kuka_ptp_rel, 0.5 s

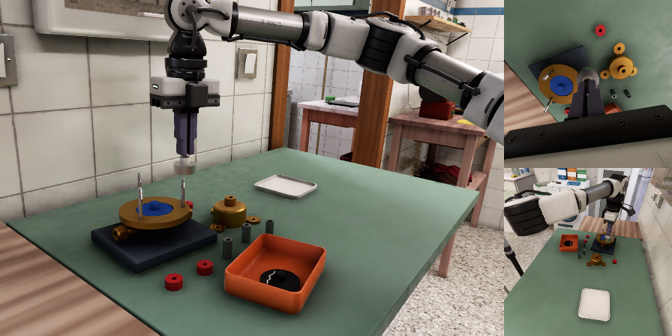R joints 30 108 -89 83 -72 93 69, 792 127 1011, 0 0 -100, -27 -96 0, 5. Torso joints 608. Base. Camera 322 626 1183, 53 -80 -29, -83 -56 5

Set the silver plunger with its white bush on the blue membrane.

PTP_REL {A1 -8.70, A2 -1.07, A3 -2.09, A4 -2.73, A5 -0.90, A6 -1.12, A7 2.31}
GRIP(0.1)
